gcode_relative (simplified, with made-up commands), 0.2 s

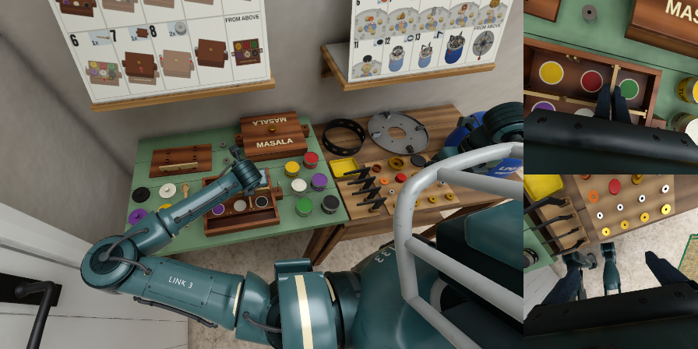R 320 -201 153, 0 0 -100, 0 -100 0, 110. L 420 306 41, 43 5 -90, 12 -99 1, 5. Base. Camera 33 263 686, 54 -1 -84, -6 -100 -3

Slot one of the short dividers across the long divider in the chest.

T2 G91 G1 X0.0 Y-0.1 Z-5.2 A0.0 B0.0 C0.0 S0.2
